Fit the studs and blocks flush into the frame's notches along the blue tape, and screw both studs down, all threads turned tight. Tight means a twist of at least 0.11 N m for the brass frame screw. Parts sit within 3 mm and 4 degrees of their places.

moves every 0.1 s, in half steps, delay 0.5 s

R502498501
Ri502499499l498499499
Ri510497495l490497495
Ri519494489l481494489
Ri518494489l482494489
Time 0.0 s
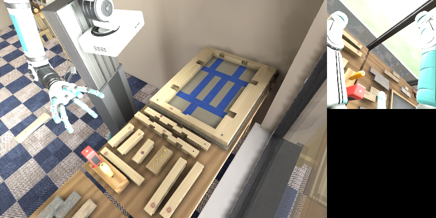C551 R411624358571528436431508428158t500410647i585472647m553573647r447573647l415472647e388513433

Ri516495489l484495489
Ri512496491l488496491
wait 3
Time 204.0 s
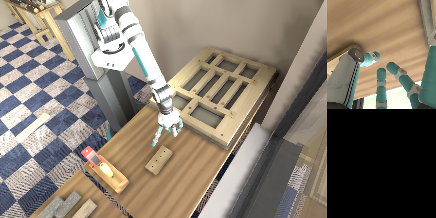C551 R487701376508599488585487448019t500482647i613463629m510514647r489515647l388464630e444566447

R467518456
R478514473500500500500
R489506489
R496502499
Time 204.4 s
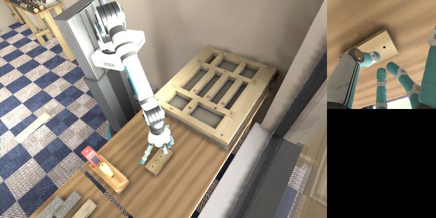C551 R474704357501600498585498447019t500482647i613463629m510514647r489515647l388464630e440579434

hold
hold
hold
hold
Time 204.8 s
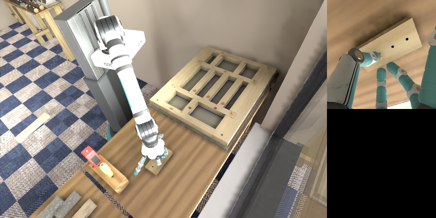C551 R468708348500600500585500447019t500482647i613463629m510514647r489515647l388464630e437588427

R500496504
hold
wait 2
R497504503
R495510502
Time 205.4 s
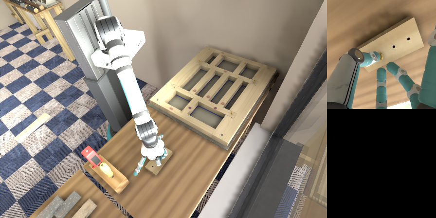C551 R468708348500600500585500447019t500482647i613463629m510514647r489515647l388464630e436589427

R495520502
R497524503
R499522504
R499514502
R499506502
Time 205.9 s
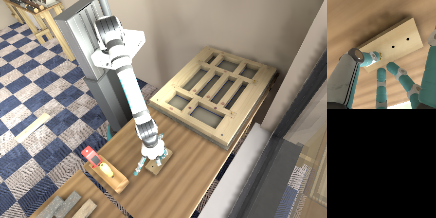C551 R468708348500600500585500447019t500482647i613463629m510514647r489515647l388464630e437589427

hold
hold
Rt500504500m498497500r502497500l499500499
Rt500506500m497495500r503496500
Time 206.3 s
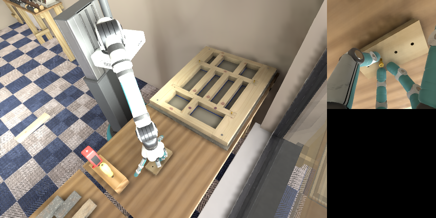C551 R467713348500600500585500447019t500482647i613463629m510514647r489515647l388464630e437592426

Rm497495500r503496500
Rt500506500m496495500r503496500
Rt500506500m496495500r503496500
Rt500506500m496495500r503495500
R499498502t500505499m495494501r504495499
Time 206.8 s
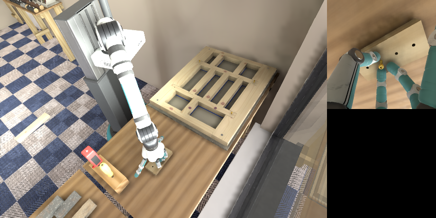C551 R467714348500600500585500447018t500483647i613463629m510514647r490514647l389464631e437592426

Rt500502499r504496501
Rt500503498i499501501m498498497r502498498l499499499
hold
Ri498501502l500500499
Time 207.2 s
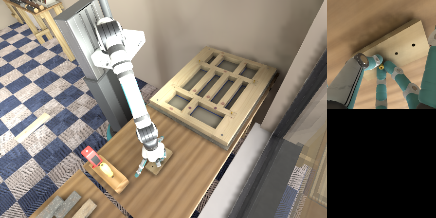C551 R467714348500600500585500447005t500491647i613463629m507509648r492510647l390464632e437592426

Ri498501502r501498498l501500500
hold
Ri499500501l502501502
hold
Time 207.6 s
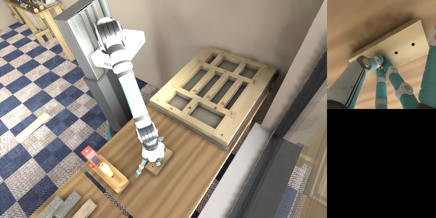C551 R468714348501600500585499447001t500491648i612463630m504505650r494508649l390464632e437592426

R499490502
R499478502
R501462513
R506446530
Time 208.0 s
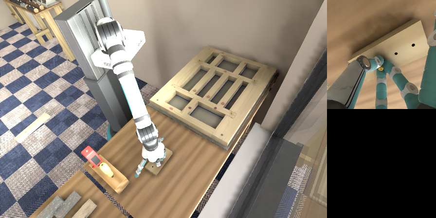C551 R467714348500600500585500447001t500493647i610465632m505506647r494508647l391464632e437593426

R511444555
R517458585
R520474606
R523480611
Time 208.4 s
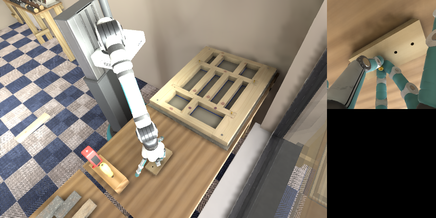C551 R467713348500600500585500447001t500493647i610464632m505506647r494508647l392465634e437591426

R523484611502500501500
R523486611
R522490613
R522490613
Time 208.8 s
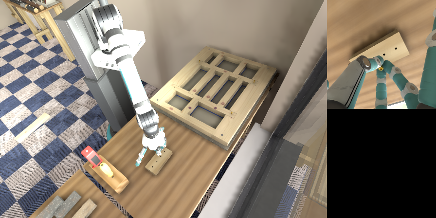C551 R470703359501600499585499447001t500493647i610464632m505506647r494508647l392465634e437578434

R523492611
R521492610
R521494610
R523494611
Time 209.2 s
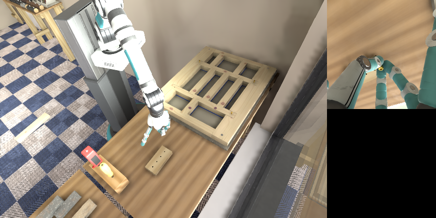C551 R475700380500600500585500447001t500493647i610464632m505506647r494508647l392465634e439565446

R523496611
R523496609
R522498608
R522498608
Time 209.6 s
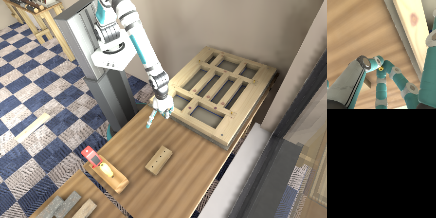C551 R480698407500600500585500447001t500493647i610464632m505506647r494508647l392465634e441556458

R521500610
R523502611
R521508604
R520510591
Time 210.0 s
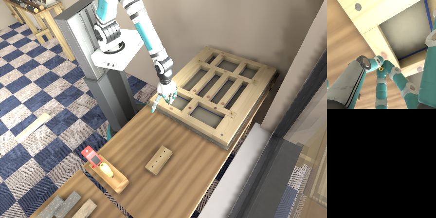C551 R486697431500600499585500447001t500493647i610464632m505506647r494508647l392465634e443551470

R513514567
R508520537
R501518513
hold
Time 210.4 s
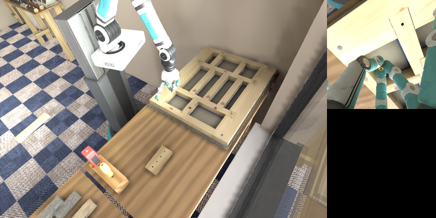C551 R491698455500600499585500447001t500493647i610464632m505506647r494508647l392465634e445548481

hold
hold
hold
hold
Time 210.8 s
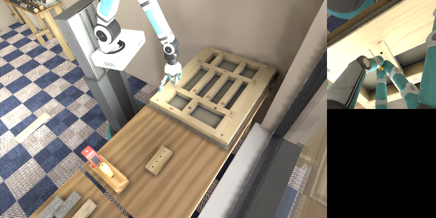C551 R494701470500600499585500447001t500493647i610464632m505506647r494508647l392465634e449549487

hold
R497500497
hold
hold
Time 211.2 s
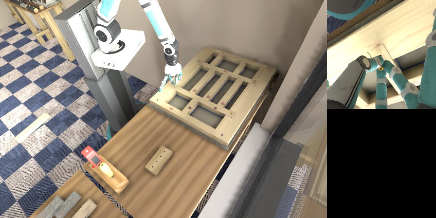C551 R495702470500600500585500447001t500493647i610464632m505506647r494508647l392465634e450549486

R496498499
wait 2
R498502499
R498508499
R498508499
R496506499
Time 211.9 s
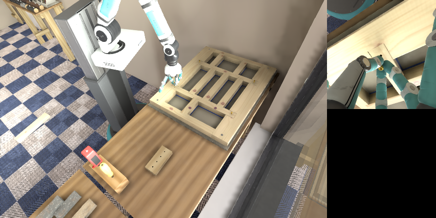C551 R494703469500600500585500447001t500493647i610464632m505506647r494508647l392465634e451549486

R496506499
R498506499
hold
hold
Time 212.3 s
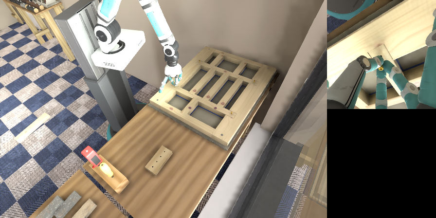C551 R494704469500600500585500447001t500493647i610464632m505506647r494508647l392465634e451550486

hold
R496504499
R496508499
R498510499
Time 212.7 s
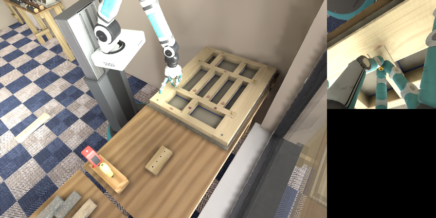C551 R494705469500600500585500447001t500493647i610464632m505506647r494508647l392465634e453551485

R497510501
hold
hold
hold
Rt500502499m499499500r501499499
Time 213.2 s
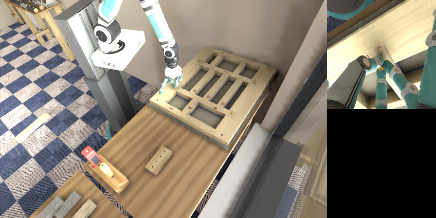C551 R494707469500600500585500447001t500493647i610464632m505506647r494508647l392465634e454552485

Rt500501500m500500501r500499500
Rt500499500m500501500r500501500
Rm500501499r499501500
Rt500498500m501501499
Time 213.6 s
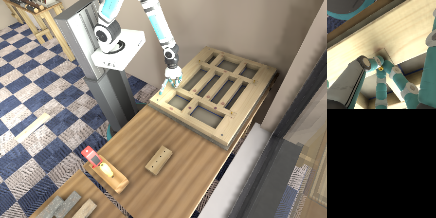C551 R494708470500600500585500447001t500493647i610464632m505506647r494508647l392465634e455552484

Rt500498500r499501500
Rt500495500m503504500r497504500
Rt500494499i502500499m504505499r497504499l497499498
Ri502499498r498503499l496499497
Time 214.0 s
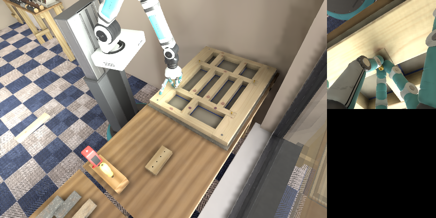C551 R494708470500600500585500447002t500492648i610464632m505507648r493509648l392465634e455552484

Ri502499498m502503500r500501500l496499497
Ri502499498l498499498
hold
Rl499499498
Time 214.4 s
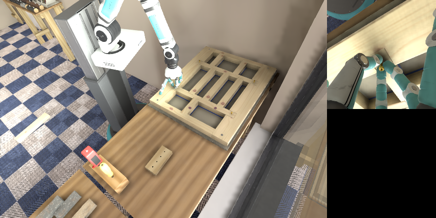C551 R494708469500600500585500447008t500488647i610464632m507509647r492511647l392465634e455552484

hold
Rl497499497
Ri501500499r500500499l498500498
hold
R498492499i502500498l496499496
R498482499l498499498
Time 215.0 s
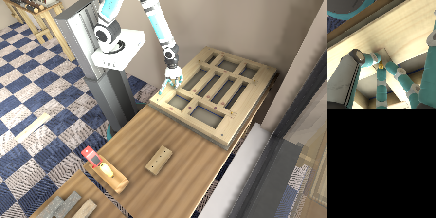C551 R494708469500600500585500447015t500485646i611464631m510512647r491513647l389464631e455552484

R496474499i503499497
R496470499l497499498
R498476499l496499496
Rl497499497
hold
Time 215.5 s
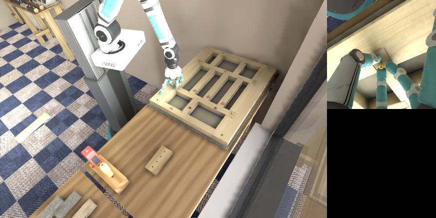C551 R494707469500600500585500447015t500485646i611464631m510512647r491513646l391465633e454552484

hold
Rt500496502i500500499m502503502r498503502l501500501
Rt500478507i494502505m512518506r487517507l507502506
Rt500452507i485505511m528539506r472539507l517506512
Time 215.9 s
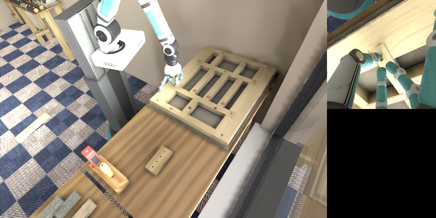C551 R494702469500600500585500447015t500485646i612464630m510512647r491513646l389464631e450549486

Rt500439500i482506512m537551500r464549501l523508515
Rt500451494i486504508m532544494r468544494l520507512
Rt500470492i493502503
Ri498500500
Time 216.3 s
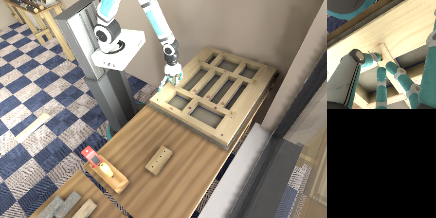C551 R494702469500600500585500447015t500484646i612464630m510513647r491513646l387463629e450549486

Rt500494498i501499498
Ri503499497
Ri504499497
R496496499t500505500i501500497m499499500r500499499l502501500
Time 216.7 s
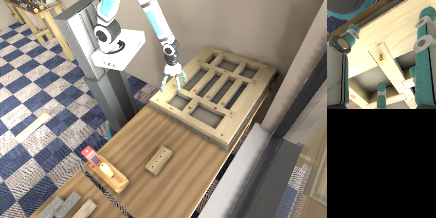C551 R494702469500600500585500447134t500423651i589471647m544561652r457560652l408470644e450549486

R497484497t500509500i498501497m497496500r503496499l505502500
R496468494499500497500t500511500i494502497m495493500r504494500l508502500
R492448486498500495500t500511500i493502498m494492500r505493500l509503500
R488432474496500492500t500508500i493502499m494492500r506492500l510503500
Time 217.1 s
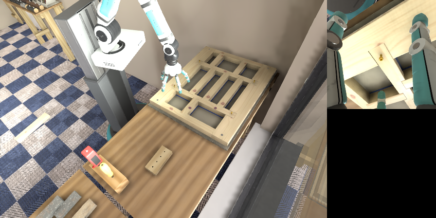C551 R494702469500600500585500447158t500409646i583473650m552572647r448572647l414472647e450549486

R482422457492502486500t500506500i492503500m494492500r507491500l510503500
R475420442490502481500t500504500i491503500m494491500r506491500l509503500
R470426427486502480500t500505500i490503500m494491500r506491500l510503500
R466434419482502479500t500506500i490503500m494491500r506491500l510503500
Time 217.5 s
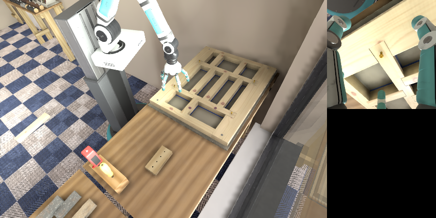C551 R494699469501600500585499447150t500418647i579474648m549568647r450568647l419474647e447547487

R461444415481504482500t500507500i490503500m493491500r507491500l510503500
R458450412480504486500t500507500i490503500m493491500r507491500l510503500
R457458409479504488500t500507500i490503500m493491500r507491500l510503500
R453464408478504490500t500508500i489504500m493491500r507491500l510504500
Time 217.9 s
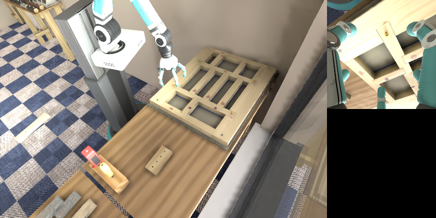C551 R491683460511599495584488447127t500427647i569478647m542558647r458558647l431478647e429540491

R452470405479504494500t500508500i489504500m493491500r507490500l511504500
R450474405481504499500t500509500i489504500m493490500r507490500l511504500
R446480405484506503500t500509500i489504500m497495500r503496500l511503500
R444484404485506505500t500510500i494502500m497495500r503496500l506502500
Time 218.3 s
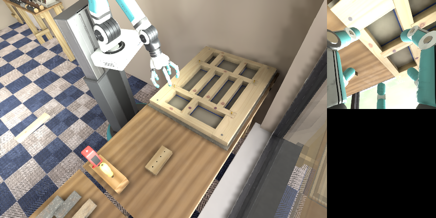C551 R484670442524595481580470448104t500435647i557481647m534547647r466547647l443481647e414537497

R441490406489506507500t500511500i496501500r502497500l504501500
R441494407492506510500t500501499i497501499m498498499r502498499l503501499
R439496407498506512500t500501499i496501499m498497499r503496499l504501499
R436498408501506513500t500502500i499500500m499500500r500499500l501500500
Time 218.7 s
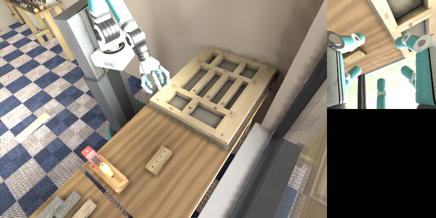C551 R474663422528590467577458451080t500445647i545486647m526536647r474536647l455486647e410536499

R434500409506504513500
R430502412508504512500t500504500m501501500l499500500
R430500414512504513500t500501499i498501499m499498499r501499499l502501499
R429500416516504514500t500501500
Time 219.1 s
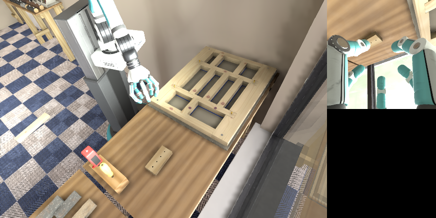C551 R461661402523588459577458451066t500456647i538488647m523532647r477532647l462488647e412537494

R426500417519504511500t500502500i501500500m500501500r500501500l499500500
R424500418522504510500m501501501
R422498422524504509500
R422498424525502507500
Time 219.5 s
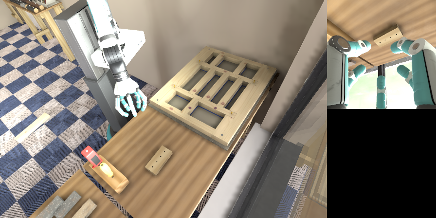C551 R447660383514592462578467447063t500458647i537488647m522531647r477531647l463488647e414539482

R419498425524502505500
R420498429522502504500
R427498439516502504500
R438498449510502502500
